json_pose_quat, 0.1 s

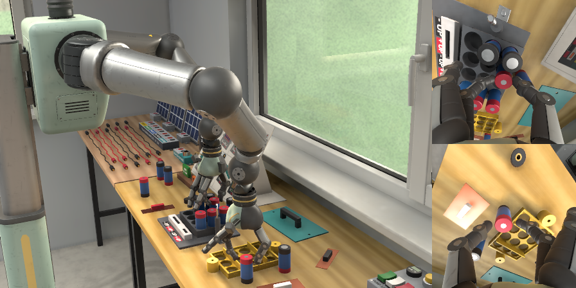R 393 -347 72, 0 0 -100, -70 72 0, 42, tips 0 -31 145, 23 102 129, 0 29 147, -23 103 129. L 458 21 78, 0 0 -100, 96 26 0, 27, tips 0 22 145, 23 -78 145, 0 -22 146, -23 -89 140. Base. Camera -126 -1478 754, 35 89 -29, 92 -38 -4
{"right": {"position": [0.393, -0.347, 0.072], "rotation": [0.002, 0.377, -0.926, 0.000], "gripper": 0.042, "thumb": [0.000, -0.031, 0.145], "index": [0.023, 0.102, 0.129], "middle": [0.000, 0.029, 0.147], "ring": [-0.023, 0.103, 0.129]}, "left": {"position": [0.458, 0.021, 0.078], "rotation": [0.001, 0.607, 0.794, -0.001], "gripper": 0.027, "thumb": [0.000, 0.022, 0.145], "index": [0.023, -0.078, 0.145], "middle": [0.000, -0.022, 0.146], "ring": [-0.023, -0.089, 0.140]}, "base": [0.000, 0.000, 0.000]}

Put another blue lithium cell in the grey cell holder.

{"right": {"gripper": 0.033, "thumb": [0.000, -0.026, 0.145], "middle": [0.000, 0.024, 0.147], "ring": [-0.023, 0.103, 0.130]}, "left": {"gripper": 0.028, "thumb": [0.000, 0.023, 0.145], "index": [0.023, -0.077, 0.145], "middle": [0.000, -0.023, 0.146]}}
